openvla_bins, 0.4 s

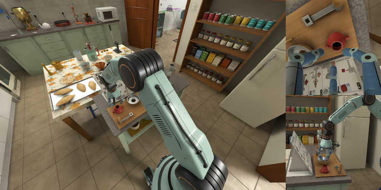R -203 52 770, 1 60 80, -96 -21 17, 51, tips 0 -34 146, 29 17 146, -29 17 146. Base. Camera 731, 0 -67 -75

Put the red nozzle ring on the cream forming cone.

122 137 134 126 123 141 92 128 128 128 128 128 128 128 128 128 128 128 128
